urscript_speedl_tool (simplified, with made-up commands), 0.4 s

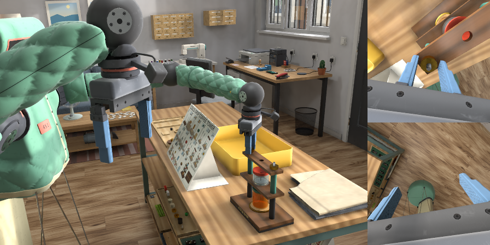R -110 223 564, 0 100 0, -45 0 -89, 110. L 227 511 1178, 0 100 0, -50 0 -87, 38. Base. Camera 742, -1 32 95, 100 5 0

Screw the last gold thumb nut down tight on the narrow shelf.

right: speedl(in_tool([0.000, 0.000, 0.000, 0.00, 0.00, 0.00]), a=5)
right: rq_move(0)
left: speedl(in_tool([0.000, 0.001, 0.001, 0.00, -0.01, -1.69]), a=5)
left: rq_move(167)
set_base([0.000, 0.000, 0.000])
